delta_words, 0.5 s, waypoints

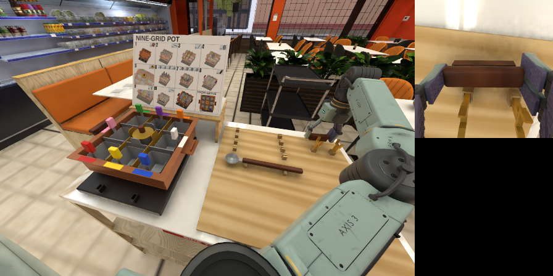R 490 391 466, 0 100 1, 99 0 -15, 82. Base. Camera 1343, 0 65 76, 100 0 0

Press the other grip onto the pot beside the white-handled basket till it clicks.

R left 135 up 35 near 14 ccw 25 close 9 B500500500
